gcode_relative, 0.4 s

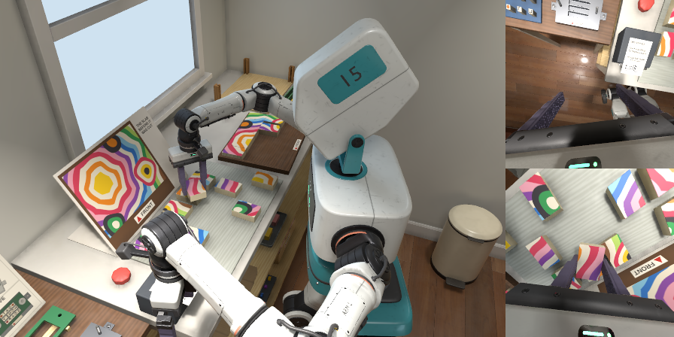R 507 -216 934, 1 0 -100, 86 51 1, 55. L 419 340 1052, 0 0 -100, 0 -100 0, 128. Base. Camera 244 796 1805, 5 -79 -61, -100 -7 1

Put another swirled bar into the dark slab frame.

T1 G91 G1 X-54.8 Y-98.2 Z-0.2 A0.0 B-0.3 C-34.8 S45.3
